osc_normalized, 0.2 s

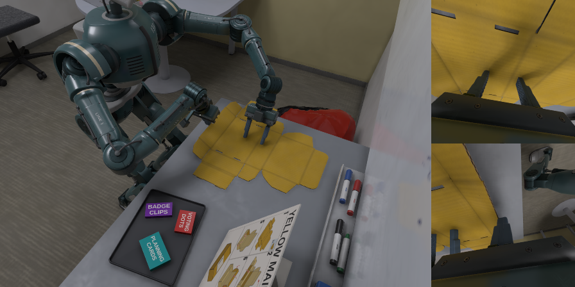R 376 5 797, -1 43 -90, -100 1 2, 0. L 557 41 768, -1 -44 -90, 100 -3 1, 59. Base. Camera 773 -712 1531, -31 62 -72, 88 47 3

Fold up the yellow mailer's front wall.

[0.084, -0.003, 0.069, 0.000, 0.000, 0.000, 1.00, 0.000, 0.000, 0.000, 0.000, 0.000, 0.000, -0.08, 0.000, 0.000, 0.000]
